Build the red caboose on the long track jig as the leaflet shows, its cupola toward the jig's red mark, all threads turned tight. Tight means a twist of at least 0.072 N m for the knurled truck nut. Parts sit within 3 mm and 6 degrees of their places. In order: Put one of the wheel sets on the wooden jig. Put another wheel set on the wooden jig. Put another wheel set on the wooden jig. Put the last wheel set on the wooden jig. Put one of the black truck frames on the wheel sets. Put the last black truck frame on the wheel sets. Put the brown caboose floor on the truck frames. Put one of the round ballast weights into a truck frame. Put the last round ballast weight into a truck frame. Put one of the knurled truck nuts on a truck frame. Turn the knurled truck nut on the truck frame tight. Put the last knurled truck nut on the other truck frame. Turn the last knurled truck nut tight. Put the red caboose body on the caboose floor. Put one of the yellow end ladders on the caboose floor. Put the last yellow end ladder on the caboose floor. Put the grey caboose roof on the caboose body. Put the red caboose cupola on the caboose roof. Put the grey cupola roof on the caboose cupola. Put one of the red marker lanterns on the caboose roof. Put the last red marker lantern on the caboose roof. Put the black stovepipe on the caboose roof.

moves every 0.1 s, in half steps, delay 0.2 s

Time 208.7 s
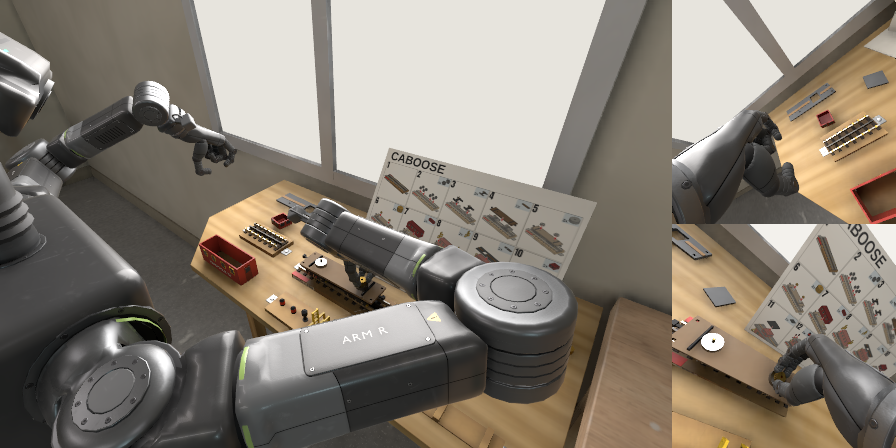C535 R511628381500600500574500567009t515534624i524558625m506559625r490543556l479541551e539566300 L422597452500600500435500424023t517480606i517426607m506456574r490460566l479461559e333578426

R500498498498594500500t501505499i499497499m500497499e459460579
R500498496500566498500t500499500i500501500m500501500
R500498496500536500500t500499500i500501500m500501500
R502498496500512500500t500499500i500502500m500502500
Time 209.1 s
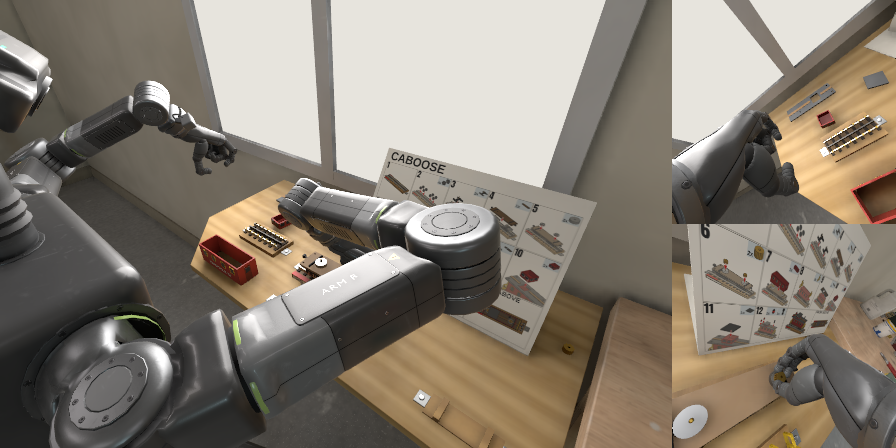C535 R511628381500600500600500491010t515533625i524558626m506559625r490543556l479541551e530561322 L422597452500600500435500424023t517480606i517426607m506456574r490460566l479461559e333578426

R502498498500488500500t500498500i500502500m500502500
R500498498500466500500t500497500i500504500m500504500e509490481
R500498498500432502500t500496500
R500498496500402502500t500498500i500504500r500499501l500499501e532482424
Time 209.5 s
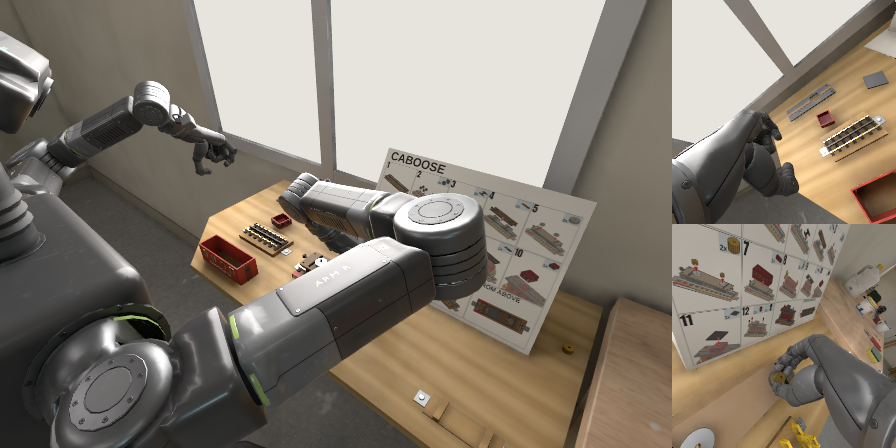C535 R511628381500600500599500487015t515531625i524560626m506562625r490543556l479541551e531561321 L422597452500600500435500424023t517480606i517426607m506456574r490460566l479461559e333578426

R502496496500386500500r500499502l500499504
R500498496500380500500r500498506l500499503
R500500496500380500500r500499504l501499506e528506394
R500498498502384502500r500497504
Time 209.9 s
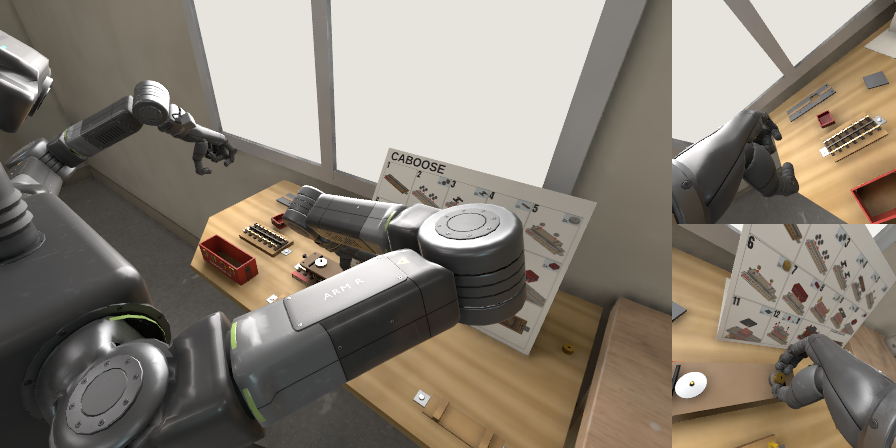C535 R511628381500600499585501552021t515528625i524565626m506564625r490542557l478540553e537559304 L422597452500600500435500424023t517480606i517426607m506456574r490460566l479461559e333578426

R500496500502396502500r500498503l501499504
R500496500502412502500r500499503l500500502e507500445
R500498498502422502500r500500502l500500501
R502498498502426502500r500500502
